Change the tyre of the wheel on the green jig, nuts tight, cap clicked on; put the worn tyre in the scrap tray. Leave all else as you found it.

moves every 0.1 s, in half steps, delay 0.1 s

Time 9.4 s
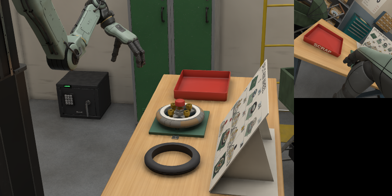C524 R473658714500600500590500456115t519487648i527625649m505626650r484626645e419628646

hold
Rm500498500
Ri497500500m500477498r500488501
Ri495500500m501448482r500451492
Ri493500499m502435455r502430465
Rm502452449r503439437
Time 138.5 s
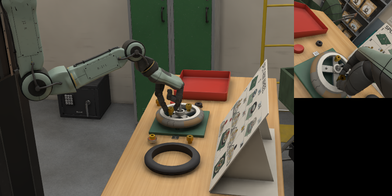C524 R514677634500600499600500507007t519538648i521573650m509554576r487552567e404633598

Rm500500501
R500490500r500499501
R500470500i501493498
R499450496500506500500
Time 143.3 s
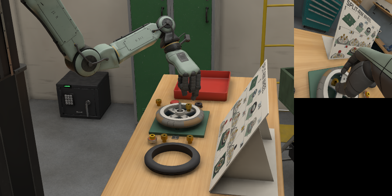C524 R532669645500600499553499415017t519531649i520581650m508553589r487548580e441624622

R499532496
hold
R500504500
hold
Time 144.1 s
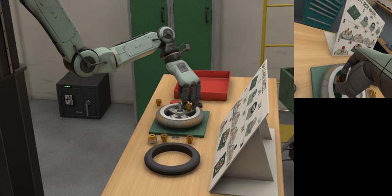C524 R532679645500600499554499416017t519531649i520581650m508553589r487548580e440624621

R478500488502500500500t501506499i501493499m500500499r500500499
R474502497t500502500i500499500m500500501r500500501
R481500515m500500501r500500501
R507500528m500500501r500500501
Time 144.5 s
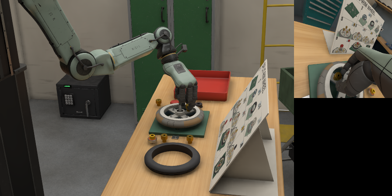C524 R528679644500600500554500416011t520535648i521577650m508553589r487548579e436626619

R537500531t500499500
R547500509i500496499
R539500475i501493499
R504500456i500497499
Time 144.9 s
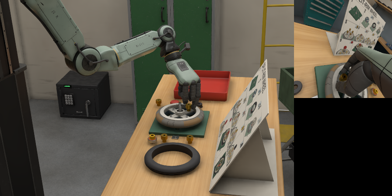C524 R533679648500600500553500415014t520533648i520581650m508553590r487548580e442623623

R467498461
R451498491i500501500
R459500523t494505499
R496500542
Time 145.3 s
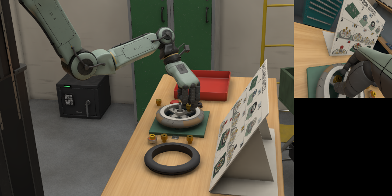C524 R529679642500600501554500416016t521531649i520578649m508553590r487548580e437626619

R533502539t500501500
R549500509
R539500475i501493499
R504500458i500497500
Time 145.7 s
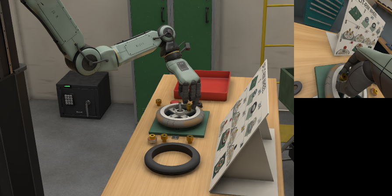C524 R533679648500600500553500415015t519533648i520581650m508552590r487548580e442623623

R467498461i500499500
R451498491
R459500523t494505499
R496500542
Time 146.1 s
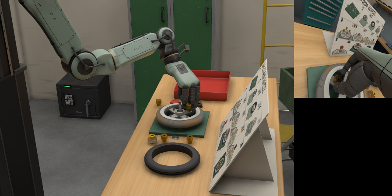C524 R529679642500600501554500416016t521531649i521579650m508552590r487548580e437626619

R533502539
R547500511t501500500
R539500475t501500500i501493499
R504500456i500498500
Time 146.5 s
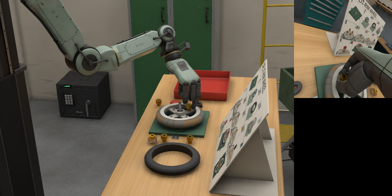C524 R533679648500600500553500415014t519533648i520581650m508553590r487548580e442623623

R467498461
R451498491
R459500523t494505499
R496500542
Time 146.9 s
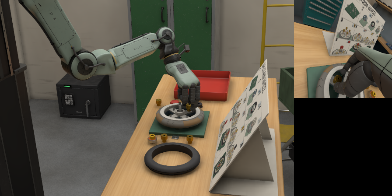C524 R529679642500600501554500416016t521531649i520579650m508553590r487548580e437626619

R533502539
R547500511t501500500
R539500475t501500500i501493499
R504500456i500498499
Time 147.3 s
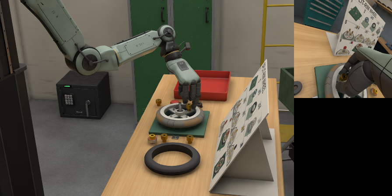C524 R533679648500600500553500415015t519533648i520581651m508553590r487548580e442623623

R467498461
R451500491
R459500523t494506499
R496500542
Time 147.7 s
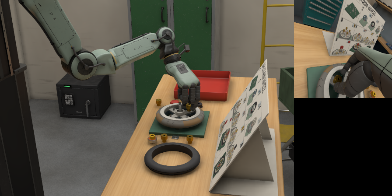C524 R530679642500600501554500416016t521531649i520579650m508553590r487548580e437626619

R533502539t500501500
R547500511i500498500
R539500475i501494499
R504500458i500497500
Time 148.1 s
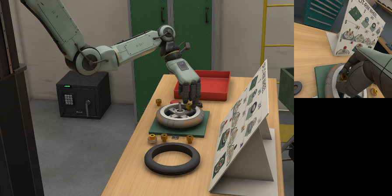C524 R533678648500600500553500415014t519534649i520581650m508552590r487548580e442623623

R467496461i500499500
R451498489
R459500523t494505499
R496500542
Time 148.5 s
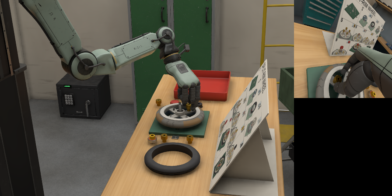C524 R530678642500600500554500416016t521531649i520579650m508552590r487548580e437626619

R533502539t499501500
R547502511
R539502475t501500500i501494499
R504500458
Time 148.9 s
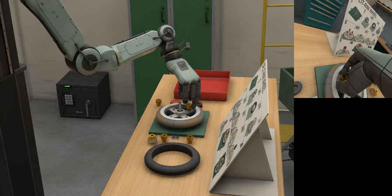C524 R533678648500600500553500415014t519533649i520581650m508552590r487548580e442623623

R467496461
R451498489
R459500523t495505499
R496500542
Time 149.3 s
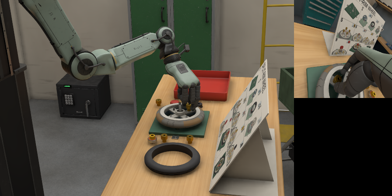C524 R529678642500600500554500416016t521531649i521579650m508552590r487548580e437626619

R533502539
R549500511i500498500
R539500475i501494499
R504500458
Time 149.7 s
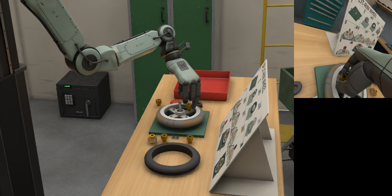C524 R533678648500600500553500415014t519533649i520581650m508553590r487548580e442623623

R467496461
R451498489
R459500523
R496500542
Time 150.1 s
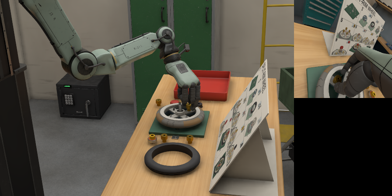C524 R530678642500600501554500416016t520531649i521579650m508552590r487548580e437626619

R533502539
R547502511i500498500
R539502475i501494499
R504500458
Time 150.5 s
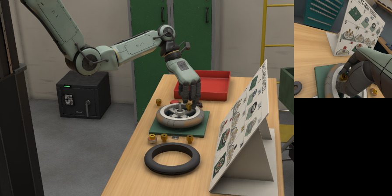C524 R533678648500600500553500415014t519533649i520581650m508553590r487548580e442623623

R467496461i500499500
R451498489
R459500523
R496500542
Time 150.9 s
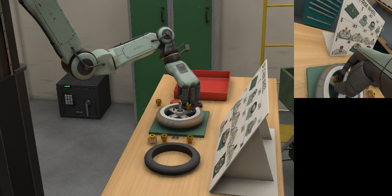C524 R529678642500600500554500416016t520531649i520579650m508552590r487548580e437626619

R533502539
R549500511
R541500477
R522500468
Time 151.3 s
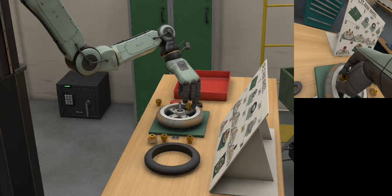C524 R533678648500600500553500415014t519533649i520581650m508553590r487548580e442623623

hold
hold
Rt500501500
R500500500
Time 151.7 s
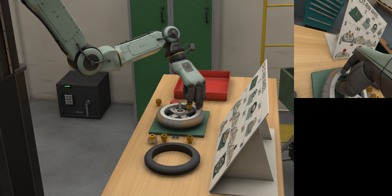C524 R536678644500600500554500416015t520532649i520579650m508553590r487548580e443623622

R482500486t499502500
R458498474
R451500493t497503499
R459502523t494506498
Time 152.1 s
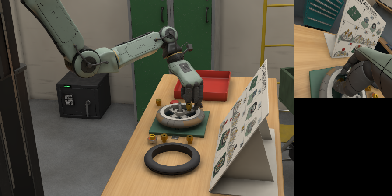C524 R533678642500600501554500416018t524529650i520579650m508553590r487548580e439625620

R496500542t498503499
R533502539t500499500
R549500511
R539500475i501494499
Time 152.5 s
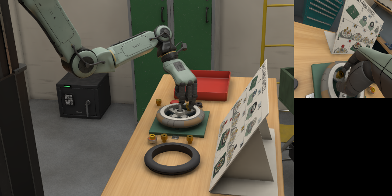C524 R531678647501600500553500415015t518534648i519585651m508553590r487548580e440624623

R502500456
R465496461
R451498491
R461500525t496506499
